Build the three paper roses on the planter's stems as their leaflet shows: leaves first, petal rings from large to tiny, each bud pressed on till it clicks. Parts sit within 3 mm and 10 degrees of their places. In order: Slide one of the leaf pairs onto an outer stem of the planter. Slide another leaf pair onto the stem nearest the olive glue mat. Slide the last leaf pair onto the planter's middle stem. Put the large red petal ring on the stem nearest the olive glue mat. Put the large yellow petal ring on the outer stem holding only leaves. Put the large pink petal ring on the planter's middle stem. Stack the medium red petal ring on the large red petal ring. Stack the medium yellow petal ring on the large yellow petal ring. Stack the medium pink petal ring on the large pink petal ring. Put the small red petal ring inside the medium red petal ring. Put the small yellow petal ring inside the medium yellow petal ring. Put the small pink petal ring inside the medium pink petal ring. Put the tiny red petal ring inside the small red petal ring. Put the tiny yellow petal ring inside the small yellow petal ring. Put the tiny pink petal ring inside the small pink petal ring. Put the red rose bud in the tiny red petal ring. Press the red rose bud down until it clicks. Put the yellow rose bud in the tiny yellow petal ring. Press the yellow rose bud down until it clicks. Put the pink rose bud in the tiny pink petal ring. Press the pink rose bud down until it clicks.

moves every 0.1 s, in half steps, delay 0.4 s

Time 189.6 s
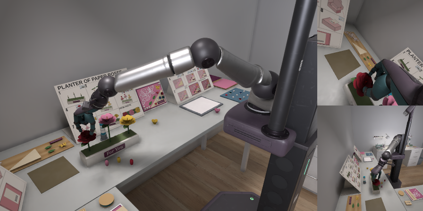C526 R425625444495600501407495535023t515520624i515573626m506544572r490540564l478539558e539546433

hold
R504474500t500498500i500502500
R504450500
R506414503
R513394511500498500500
R536406540500492500500
R563432569500484500500e550414542
R584464594500480498500e556406558
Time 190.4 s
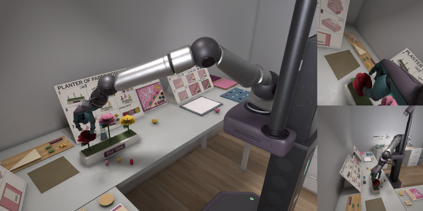C526 R425622444495600501407495535026t515519624i515575626m507543574r490540566l479539559e539544434

R593482603500478498500e558410575
R599494609500478498500
R599498609500478498500
R599498609500478498500
R599496607500480498500
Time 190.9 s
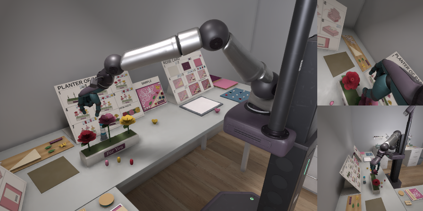C526 R432607452495600500405495529026t515518624i515576626m507543574r490540566l479539559e547530440

R599496607500480498500
R599500607500482498500
R597516607500484498500
R591536603500486498500
R584562594500486498500
